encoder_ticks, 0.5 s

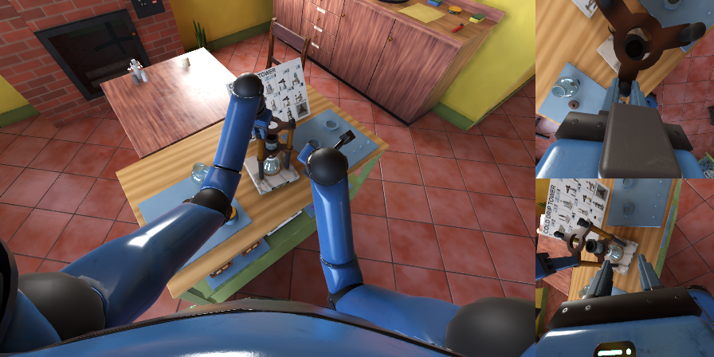R joints -21 9 132 -15 -102 -134, 527 -106 373, 66 -2 -75, -43 -83 -35, 45. L joints -14 40 80 1 -105 -7, 673 59 325, 25 -9 -96, -36 -93 -1, 22. Torso joints 784. Base. Head 3 57. Camera 100 4 917, 54 3 -84, 5 -100 0
1810,2149,3555,1876,890,527,45,1886,2502,2960,2065,856,1972,22,784,0,0,2048,2081,2697

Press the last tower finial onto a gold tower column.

1810,2149,3554,1876,891,527,45,1886,2502,2961,2065,854,1972,62,784,0,0,2048,2080,2697
